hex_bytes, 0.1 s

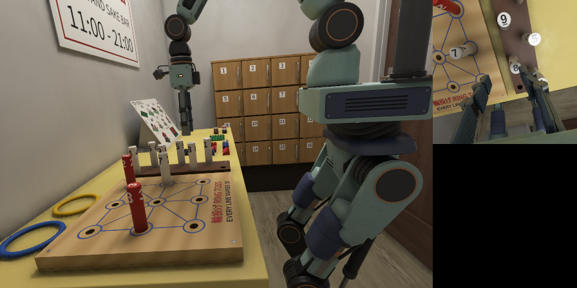R -100 105 672, -2 100 0, 2 0 100, 56. Base. Camera 255, -2 24 97, 100 8 0

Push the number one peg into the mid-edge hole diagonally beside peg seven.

7638E481F800800800984800800800
